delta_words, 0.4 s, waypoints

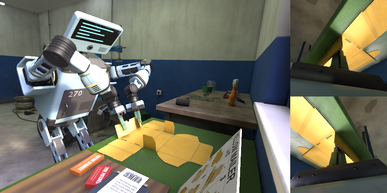R -100 325 809, 43 89 -12, -48 34 81, 3. L -22 326 937, 31 89 -33, 94 -34 -5, 3. Base. Camera 375, 1 18 98, 100 -5 0

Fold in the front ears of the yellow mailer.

R left 4 down 3 tipnear 1 ccw 4 tipleft 1 close 3 L left 1 down 2 away 2 tipaway 1 cw 3 close 2 B500500500
